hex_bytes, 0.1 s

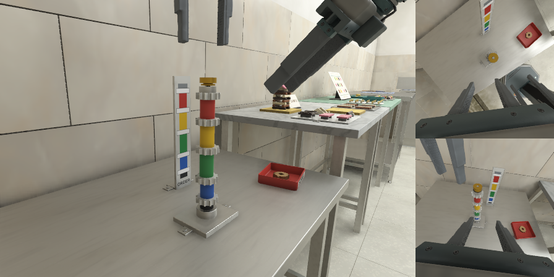R 137 6 465, -53 71 47, 67 0 75, 66. L -8 -70 447, 0 100 1, 91 0 41, 60. Base. Camera 318, 0 23 97, 100 -1 0

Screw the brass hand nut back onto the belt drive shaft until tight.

8008008008008008007CD7E87F17FC800800800877800800800
